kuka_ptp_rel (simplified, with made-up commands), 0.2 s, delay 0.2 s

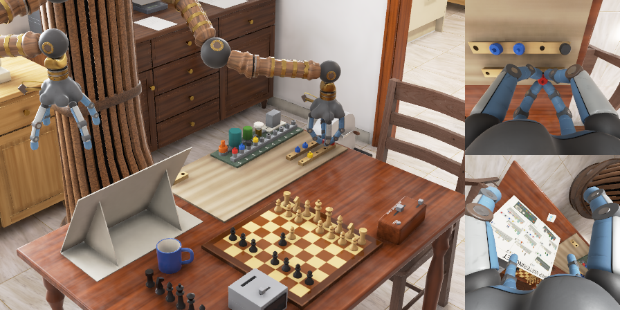R joints 96 78 -90 129 80 -97 -58, 450 -498 1090, 0 0 -100, 0 100 0, 195, tips 0 -110 179, 109 0 179, 0 109 179, -109 0 179. L joints -21 53 81 68 -52 -84 -92, 743 426 807, 0 0 -100, -71 71 0, 15, tips 0 18 176, 17 3 175, -3 -16 176, -17 -3 175. Torso joints 444. Base. Camera 2087 -1455 2042, -61 62 -49, 72 70 -1

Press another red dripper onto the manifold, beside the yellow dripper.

R: PTP_REL {A1 -0.05, A2 0.00, A3 -0.01, A4 0.04, A5 -0.02, A6 -0.02, A7 0.09}
L: PTP_REL {A1 -6.97, A2 -1.85, A3 2.48, A4 9.11, A5 1.61, A6 -3.45, A7 -1.49}
L: GRIP(0.4)
L: SET_thumb({thumb_x 0.0, thumb_y -1.2, thumb_z -0.5})
L: SET_index({index_x -3.0, index_y 0.1, index_z -2.0})
L: SET_middle({middle_x -1.2, middle_y 2.6, middle_z -2.7})
L: SET_ring({ring_x 1.7, ring_y 0.1, ring_z -1.9})
